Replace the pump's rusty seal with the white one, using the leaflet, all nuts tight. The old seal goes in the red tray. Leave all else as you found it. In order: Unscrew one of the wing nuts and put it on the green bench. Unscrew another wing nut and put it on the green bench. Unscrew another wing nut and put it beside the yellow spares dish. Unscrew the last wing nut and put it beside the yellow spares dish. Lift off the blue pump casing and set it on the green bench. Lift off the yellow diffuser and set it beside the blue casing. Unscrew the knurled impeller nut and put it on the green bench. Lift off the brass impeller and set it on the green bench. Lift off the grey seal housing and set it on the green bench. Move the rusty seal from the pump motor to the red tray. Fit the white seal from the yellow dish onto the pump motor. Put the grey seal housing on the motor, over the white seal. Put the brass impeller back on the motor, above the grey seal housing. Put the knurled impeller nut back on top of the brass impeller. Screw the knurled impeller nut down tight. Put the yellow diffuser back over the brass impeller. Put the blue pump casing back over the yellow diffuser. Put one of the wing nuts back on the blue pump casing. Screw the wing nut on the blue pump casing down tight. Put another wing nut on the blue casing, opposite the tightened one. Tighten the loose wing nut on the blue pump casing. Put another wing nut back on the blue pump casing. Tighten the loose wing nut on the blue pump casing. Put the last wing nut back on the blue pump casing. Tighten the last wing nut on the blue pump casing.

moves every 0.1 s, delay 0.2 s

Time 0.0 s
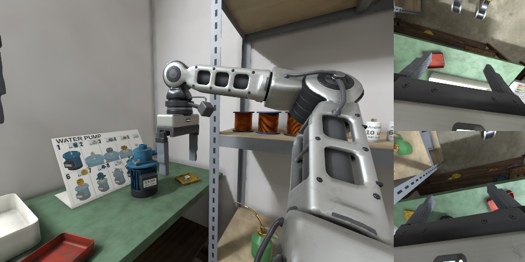C507 R490534340500600500451500413110e557494317 L443502270500600500451500413110e447482207 E440507

hold
R500498500 L500498500
R500494500e500494500 L500494500e500494500
R500489500e500488500 L500489500e499488499
R500484500e500483500 L500484500e499482499
R500479500e500480500 L500479500e501480501
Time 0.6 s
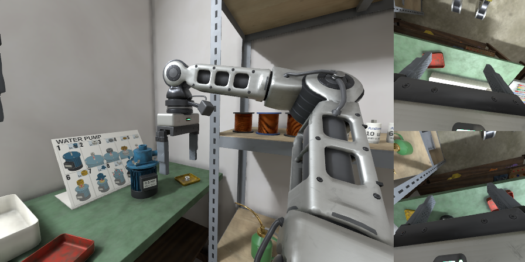C507 R490533340500600500451500413110e557494317 L443502270500600500451500413110e448483207 E440507

R500475500e499478499 L500474500e505478503
R500474500e499477499 L500474500e509477503
R500477500e499478500 L500477500e505478501
R500479500e500479500 L500479500e500479500
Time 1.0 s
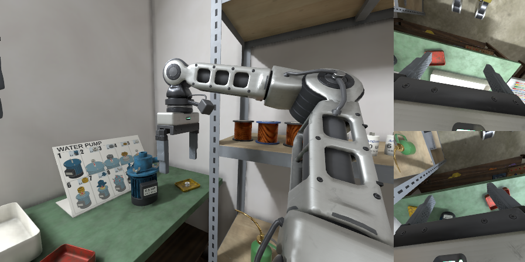C507 R490532340500600500451500413110e557494317 L443501270500600500451500413110e448483207 E440507

R500480500e500479500 L500480500e499479500
R500479500e500479500 L500479500e501479500
R500479500e500479500 L500479500e502479500
R500480500e500480500 L500480500e499480500
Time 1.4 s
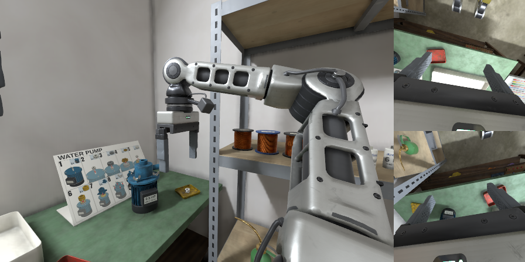C507 R490532340500600500451500413110e556494316 L443500270500600500451500413110e450483208 E440507

R500480500e500480500 L500480500e500480500
R500481500e500480501 L500481500e497480500
R500479500e500480500 L500479500e501479500
R500480500e500480500 L500479500e501479500
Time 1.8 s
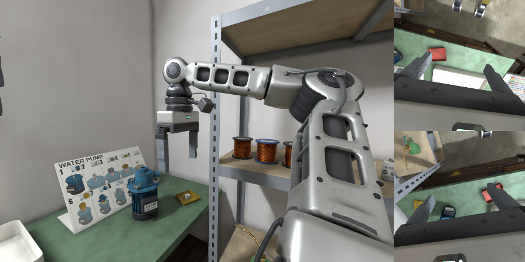C507 R490532340500600500451500413110e556494316 L443500270500600500451500413110e450483207 E440507

R500481500e500480500 L500480500e497480500
R500480500e500479500 L500480500e498480500
R500479500e500479500 L499480500e500479500
R500479500e500479500 L500479500e501479500
